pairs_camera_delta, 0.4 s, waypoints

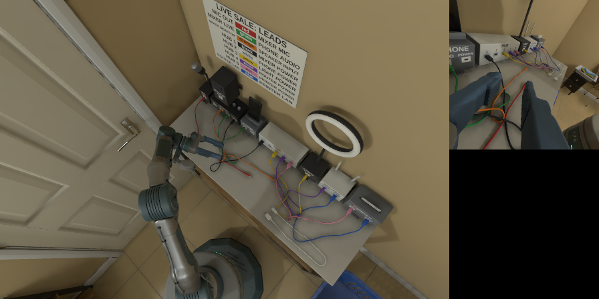R -26 27 1174, 94 33 10, -27 87 -42, 40. Base. Camera 2046, -14 -37 -92

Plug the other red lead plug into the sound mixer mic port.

position x=+112 y=+78 z=+15 rotation rx=-0.7 ry=+2.5 rz=+2.7
